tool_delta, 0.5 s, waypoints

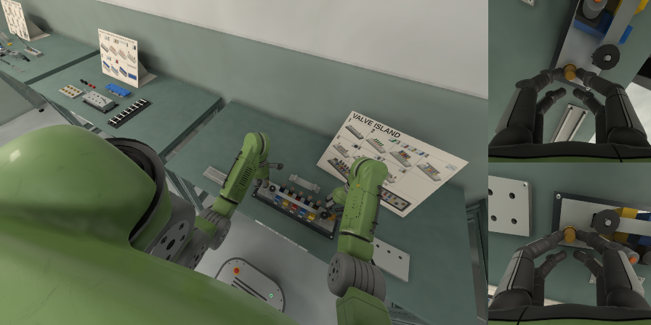R 367 718 252, -6 98 -16, -93 0 36, 15, tips 18 -15 147, 18 16 147, -18 13 147, -18 -13 147. L 84 718 393, 17 99 -4, -17 -1 -98, 15, tips 19 16 147, 18 -16 147, -18 -13 147, -18 14 146. Base. Camera 784, 0 82 57, 100 0 0

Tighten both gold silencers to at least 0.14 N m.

R501495501495500529485t500514494i500477490m500483492r500518492 L501496500496500527485t500484493i500521491m500520491r500481492
